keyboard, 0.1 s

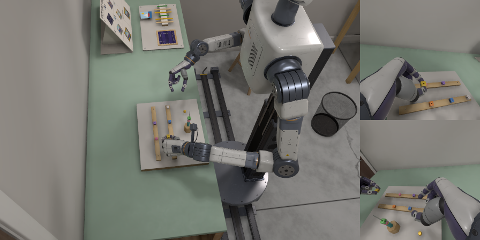R 30 1198 976, 3 67 -74, -100 1 -3, 20, tips 15 22 124, 15 71 126, 6 43 74, -10 40 66, -21 39 60. L -10 1240 731, -18 64 75, 97 0 23, 3, tips 15 -33 124, 16 -57 125, 6 -45 63, -10 -41 57, -22 -42 52. Base. Camera 1388, 3 83 55, 100 -3 0

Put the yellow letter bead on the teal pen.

L> d12 r11 w12 q1 x3 thumb 1 -1 -1 index 1 1 -1
